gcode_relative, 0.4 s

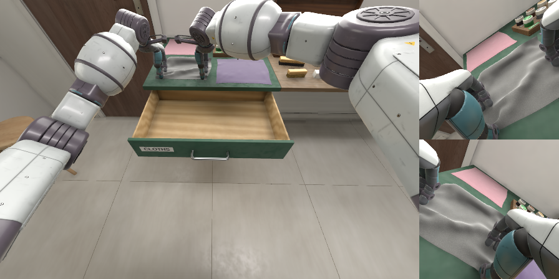R 994 48 821, -1 0 -100, 100 -1 -1, 39, tips 21 28 153, 30 88 155, 6 88 154. L 997 253 821, -1 0 -100, -100 0 1, 40, tips 22 -28 153, 30 -88 154, 6 -89 154. Base. Camera 252 1 1224, 62 1 -79, 2 -100 0

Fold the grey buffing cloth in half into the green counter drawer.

T1 G91 G1 X-0.2 Y0.3 Z-1.1 A0.0 B0.0 C0.0 S30.5
T1 M100 (thumb) 0.0 4.5 -0.4
T1 M100 (index) -0.6 -5.1 -0.1
T1 M100 (middle) -0.1 -5.0 -0.3
T2 G91 G1 X-0.3 Y-0.1 Z-1.3 A0.0 B0.0 C0.0 S31.3
T2 M100 (thumb) -0.4 -5.6 0.0
T2 M100 (index) -0.5 3.6 -0.3
T2 M100 (middle) 0.0 4.1 0.0
